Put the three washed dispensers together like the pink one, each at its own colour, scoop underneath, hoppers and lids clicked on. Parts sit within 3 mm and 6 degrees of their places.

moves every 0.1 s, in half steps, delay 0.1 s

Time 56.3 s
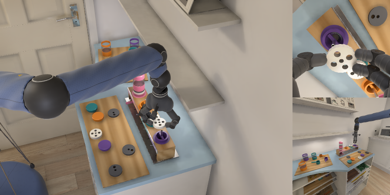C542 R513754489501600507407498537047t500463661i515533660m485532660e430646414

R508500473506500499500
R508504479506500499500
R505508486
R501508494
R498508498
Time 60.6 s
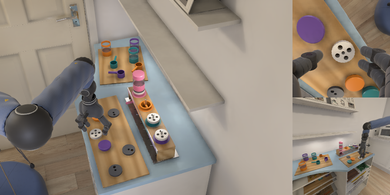C542 R441775503501600506407499537073t500451677i515547678m485547678e421657396

hold
hold
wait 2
R498496502
R498496504
hold
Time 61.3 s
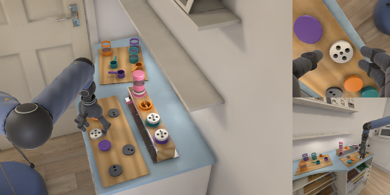C542 R440776503501600507407498537073t500451677i515547678m485547678e421656396

hold
hold
R496520502t500505493i500495493m500495493
R497542506500498500500
R499544506t500505493i500495493m500495493
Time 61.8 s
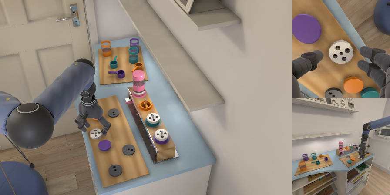C542 R440779503501600507407498537067t500455674i515544675m485544675e422657397

R498532504t500505492i500496492m500496492
R496518502t500504493i500495492m500496492
R494512500i500496492m500496492
R496510500t500502497i500496494m500495494
R496510502t500502498i500495497m500495497
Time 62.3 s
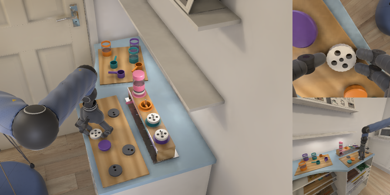C542 R441785504501600507407499536053t500460663i515536662m485536662e424660399

R496512502t500503498i500495499m500495499
R494512500t500502502i500501500m500501500
R494510500t500505504i500498499m500498499
Rt500510503i500495498m500495498
R492506501t500513501i500491497m500491497
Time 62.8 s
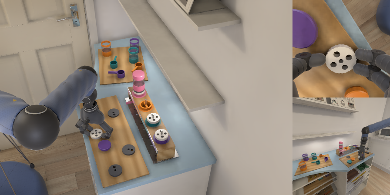C542 R441786504502600506407500536051t500461661i515534660m485534660e424661400

hold
R492506501t500514495i500489497m500489497e498502496
R492500501
R494486500
R500466504t500513495
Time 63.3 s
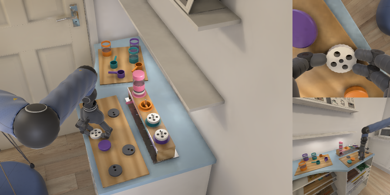C542 R441786504502600506407499536048t500462661i515533660m485532660e425660400

R526448518
R553438534e512468525
R572438544500500500500e522466544
R580440548i500488495m500490496e524468550
R582442547e524468552
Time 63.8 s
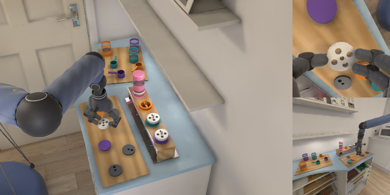C542 R453772511501600507407498536045t500465660i515533661m485531660e427654405

R582444549e525470556
R583444551e525470560
R582448549e525474562
R585448551e526476566
R585452551e526480570
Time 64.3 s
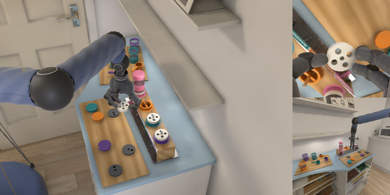C542 R476759524500600507407497536045t500465660i515533661m485531660e433645420

R585460551e524480574
R580472547
R559492537
R534510523
R513512509500500496500
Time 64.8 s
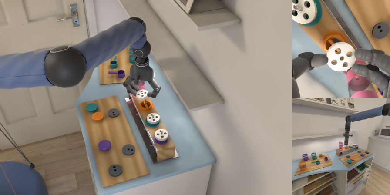C542 R496753536500600507407497536045t500465660i515533661m485531660e439640439

Rt500510497
hold
hold
R500498498502504504500
R503498492505510508500
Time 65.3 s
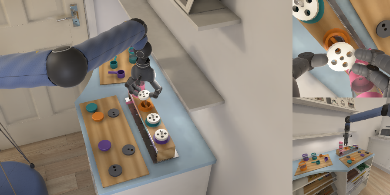C542 R497754537501600507407498536045t500465660i515533661m485531660e440641441

R507500487507514511500
R507502487509514511500
R503504492507510509500
R501506494502506506500t500509498i500487494m500490495
R500506500
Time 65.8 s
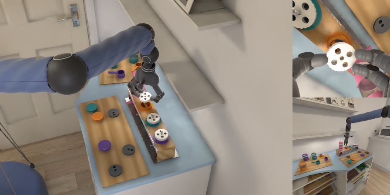C542 R499755534493599513412487546045t500465660i515533661m485531660e440645437

R496508502
R496508500
R498510500
R498514500
R496516500
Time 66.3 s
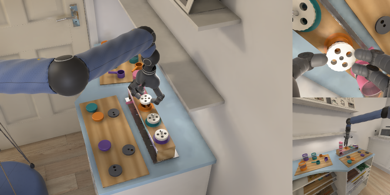C542 R499759534492599513412487546045t500464660i515532660m485531660e441647438

R496518500
R498518502
R498514502
R498506502
hold
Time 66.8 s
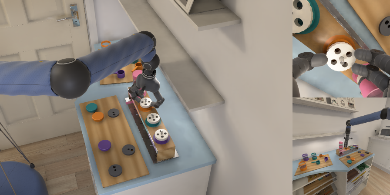C542 R499764534492599513412487546045t500464661i515532660m485531660e441650438

R496498500
hold
hold
R498498500t500508499i500491496m500493497
Rt500503500i500497499m500497499
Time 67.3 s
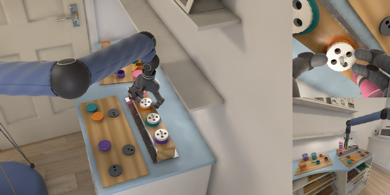C542 R499764534492599513412487546045t500464661i515532660m485531660e441650438

Rt500499500i500501500m500501500
R496492500t500499502i500502500m500502500
R496472500t500497505i500504502m500504500e498488502
R492448499500502500500t500496507i500505504m500505502e494476497
R471426494500504498500t500491513i500513518m500514518e486468481
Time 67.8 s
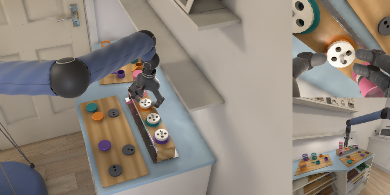C542 R499761534492599513412487546051t500461665i515535661m485533660e441649438

R452422482498506498500
R448450452496508496500m500509512
R452490426496510496500t500497502i500501502
R458524409496512498500t500499500
R468540408496512498500t500500499e470526426
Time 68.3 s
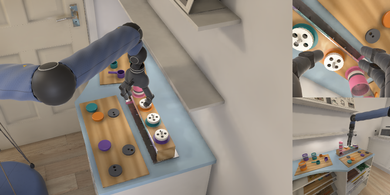C542 R488750521497599511416491553074t500451677i515547678m485548678e434643423

R474548410496510498500t500500499e468528428
R477548412496510496500e468534432
R477552412496512496500e466536433
R479552411496510496500
R481552415496508496500
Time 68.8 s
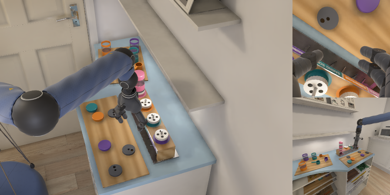C542 R482764497501600508422496562074t500451676i515547678m485548678e425651403

R484550423498508496500
R485540441498506498500
R491526459498504498500
R494510480
hold
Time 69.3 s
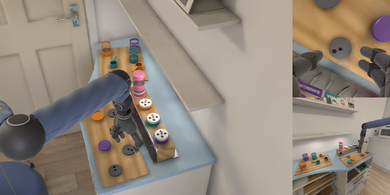C542 R479775480503600506425498566074t500451676i515547678m485548678e417659390

hold
hold
R498520502t500506493i500494493m500495495
R498540502
R498544502t500505493i500495493m500495493e509512507
R498530502t500504493i500496493m500496493e507506507
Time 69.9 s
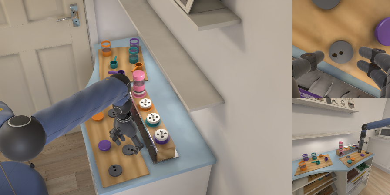C542 R479780480503600506425499566064t500456671i515542673m485543674e417661390

R498518502t500504494i500496493m500496493
R496510502i500496493m500496493
R496508502t500502498i500496494m500496493
R496510502t500502498i500496496m500496495
R496510502t500502497i500496498m500496497
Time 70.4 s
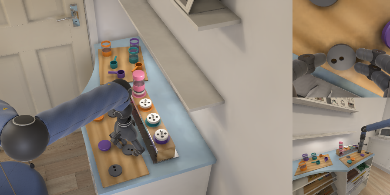C542 R479785480504600506425499566052t500461663i515535662m485536663e418662391

R496510502t500503497i500496499m500496499
Rt500504498i500495499
Rt500502503i500498499m500498499
R496500500t500503503m500498499
R496498500
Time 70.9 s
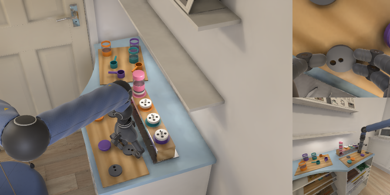C542 R479787480504600506425499566047t500462659i515531660m485532660e419663392

R496498502t500504499i500497499m500496499
R496498502
R496496502
R496494500
R496492500
R496486502
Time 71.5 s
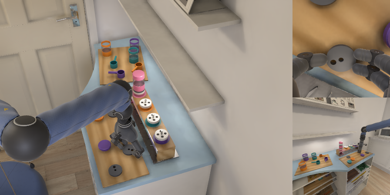C542 R479786480504600506425499566046t500463660i515531660m485532660e419663392

R496476502t500505499i500496499
R500464506
R510446521t500506498i500495499m500495499
R519432539e518470529
R527422556t500507497i500494498m500494498e528462544
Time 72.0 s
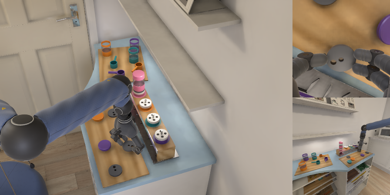C542 R480779482504600506425499566046t500463660i515531660m485532660e418660392

R529422564e533462553
R532422568t500508497i500494498m500493498e533462557
R536426565e533464561
R544432569t500509497i500493498e534464567
R550442570t500510496m500492497e536468575
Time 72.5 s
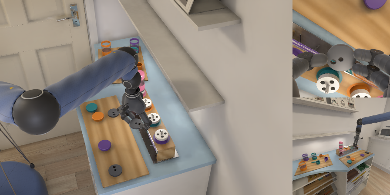C542 R489759498503600506425499566045t500464660i515531660m485532661e426649406

R558464565e537480577
R563486557t500511496i500492498m500491497e536492575
R553504538e527502556
R538508521t500512495i500491497m500490496
R517508507
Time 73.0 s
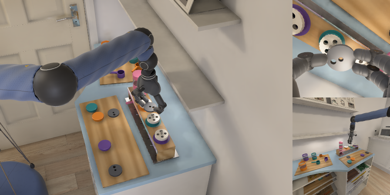C542 R504752514503600506425498566045t500464660i515531661m485532661e435644425

R504500502
hold
hold
R497496492500500498500
R497498484498500496500
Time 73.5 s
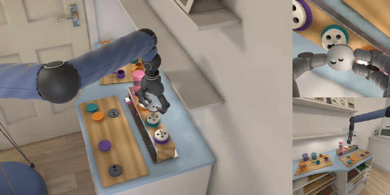C542 R507754515503600506425498566045t500464660i515531661m485532661e436644427

R496500476496500496500
R494502474496500496500
R494506480
R497508488498500498500
R498510494
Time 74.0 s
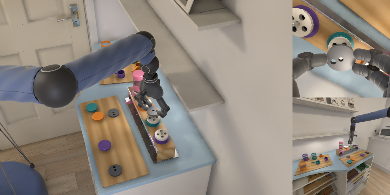C542 R507755509506600504425502566045t500464660i515531661m485532661e435645423

R498508498
R498508500
R498508500
R496512500
R496516500
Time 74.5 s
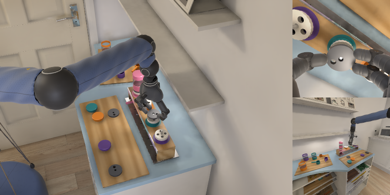C542 R507758508506600503425503566045t500464660i515531661m485532661e435647423

R498514500
R498508500
R496502502
hold
hold
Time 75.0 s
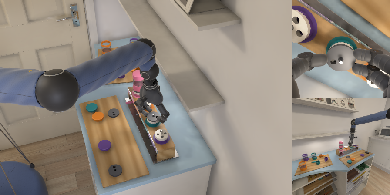C542 R507762508506600503425503566045t500464660i515531661m485532661e435648423

R498496500
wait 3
R496496500
hold
hold
R498496500
hold
Rt500507497i500495498m500495498
R496498500t500501500i500499500m500499500
Rt500499502i500502500m500502500
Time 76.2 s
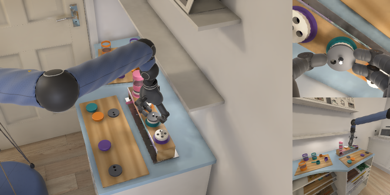C542 R507762508506600503425503566045t500464660i515531661m485532661e435648423

R498496502t500497505i500503500m500503500
R496482500t500496506i500505500m500505502e500492506
R494460500t500492510i500511511m500510511e496482500
R475444490500498500500t500489512i500510516m500509515e486480481
R446442474500496502500t500493509i500507513m500506512e474484456
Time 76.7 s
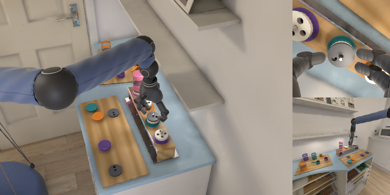C542 R506757508506600503425503566061t500456670i515540667m485540668e435646423

R428464452500494502500i500504507m500504507e462500429
R428498430502494502500t500500501i500503503m500503503e457518415
R435526417502492502500
R439538413500492504500
R441542413500492504500
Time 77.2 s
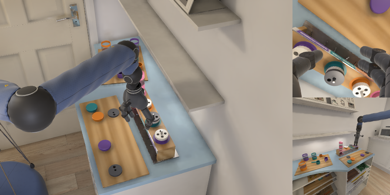C542 R489755491506600505421502561074t500451677i515547678m485547678e424647403

R443542412500492502500
R445542412502492502500e439544421
R445544412502492502500e435544423
R447542414500492502500
R449542416500494502500
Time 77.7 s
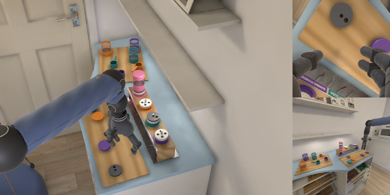C542 R475767467504600506416500555074t500451677i515547678m485547678e408659380

R456538427500496502500
R467528447500496502500
R482514471
R491504489
hold
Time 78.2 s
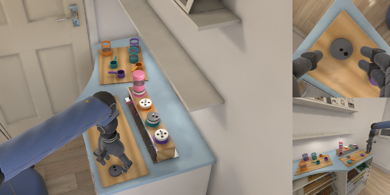C542 R466775452502600507415498552074t500451677i515547678m485547678e394669367

hold
R498520502t500504495i500496495m500495494
R496542502t500505494i500495494m500494493
R496544502t500505493i500495493m500495493
R498530504t500505492i500496492m500496492
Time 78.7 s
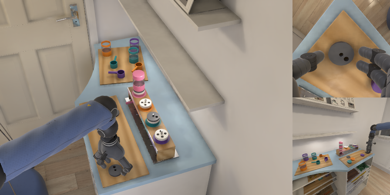C542 R466781452502600506415498552064t500456672i515542673m485541672e395670368

R496518502t500505493i500496493m500496493
R496510502t500504495i500496493m500496493
R496510502t500502497i500495493m500496494
R496510502t500502497i500495495m500496496
R496510500t500502497i500496497m500496498
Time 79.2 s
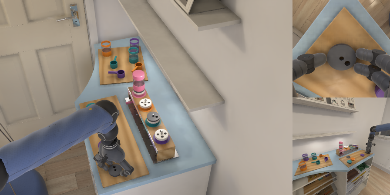C542 R467785452503600506415499552052t500461663i515536663m485535662e396671369

R496510500t500503497i500496499m500496499
Rt500504499i500495500m500499500
Rt500502503i500499500m500499500
Rt500503503i500499500m500498500
R496500500i500498499
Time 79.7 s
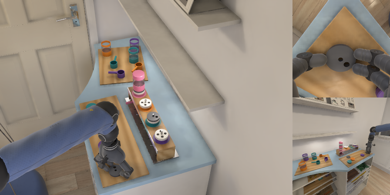C542 R467787453503600506414499552047t500462660i515532660m485532660e396671369

R496500500t500504500i500496499m500496499
R496498500t500504499
hold
R494496500
R494492500
R496488502
R500476502
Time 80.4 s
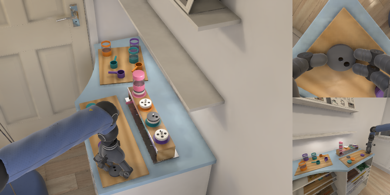C542 R466786452502600507415499552046t500463661i515532660m485532660e396671368

R504464506
R520448522t500505498i500496498m500496499
R537438539
R552432552t500507497i500495498m500495498
R559432557
